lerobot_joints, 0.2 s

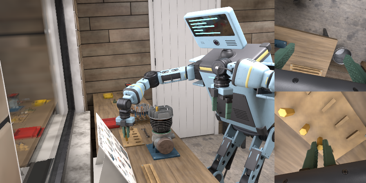R joints 107 46 -101 71 89 -71 -14, 586 -373 45, -1 0 -100, -64 77 0, 12. L joints 125 51 -79 126 105 -101 57, 389 205 302, 0 -1 -100, 34 94 -1, 110. Torso joints 402. Base. Camera 1253 959 672, -49 -84 -23, -86 51 -6
{"right_j1.pos": 107.3, "right_j2.pos": 45.8, "right_j3.pos": -101.0, "right_j4.pos": 70.6, "right_j5.pos": 89.4, "right_j6.pos": -71.1, "right_j7.pos": -14.5, "right_grip.pos": 11, "left_j1.pos": 125.3, "left_j2.pos": 51.1, "left_j3.pos": -78.7, "left_j4.pos": 125.8, "left_j5.pos": 105.2, "left_j6.pos": -100.5, "left_j7.pos": 57.1, "left_grip.pos": 100, "t1.pos": 402.2, "forward.pos": 0.0, "left.pos": 0.0, "turn_left.pos": 0.0}

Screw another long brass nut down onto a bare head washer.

{"right_j1.pos": 109.3, "right_j2.pos": 47.1, "right_j3.pos": -100.2, "right_j4.pos": 73.0, "right_j5.pos": 89.4, "right_j6.pos": -73.7, "right_j7.pos": -15.7, "right_grip.pos": 0, "left_j1.pos": 125.3, "left_j2.pos": 51.2, "left_j3.pos": -78.6, "left_j4.pos": 125.9, "left_j5.pos": 105.2, "left_j6.pos": -100.5, "left_j7.pos": 57.1, "left_grip.pos": 100, "t1.pos": 402.2, "forward.pos": -0.3, "left.pos": -0.1, "turn_left.pos": 0.0}
